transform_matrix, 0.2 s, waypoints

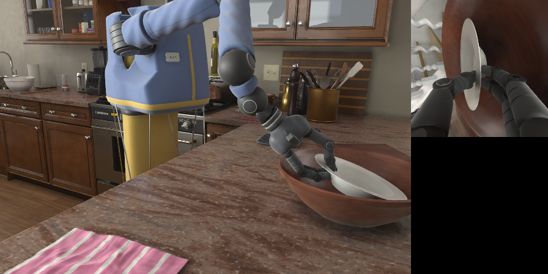R 1042 -183 120, 54 52 -66, -48 -45 -75, 0, tips 0 -11 177, 15 10 178, -15 10 178. Camera 1486 -970 425, -74 62 -25, 64 77 1
matrix: 0.689 -0.480 0.543 1.042 -0.724 -0.449 0.523 -0.183 -0.007 -0.754 -0.657 0.120; gripper: 0.000; thumb: 0.000 -0.011 0.177; index: 0.015 0.010 0.178; middle: -0.015 0.010 0.178

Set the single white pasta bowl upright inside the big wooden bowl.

matrix: 0.689 -0.517 0.508 1.041 -0.725 -0.492 0.482 -0.184 0.000 -0.700 -0.714 0.105; thumb: 0.000 0.018 0.159; index: 0.015 -0.010 0.169; middle: -0.015 -0.009 0.169
